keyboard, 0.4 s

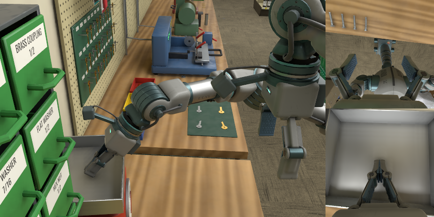R -165 509 613, -64 76 -13, -18 1 98, 0. L 173 313 413, 0 100 0, 0 0 100, 96. Camera 755, 0 49 87, 100 0 0

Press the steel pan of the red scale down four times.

R> d13 r79 w2 z52 L> a1
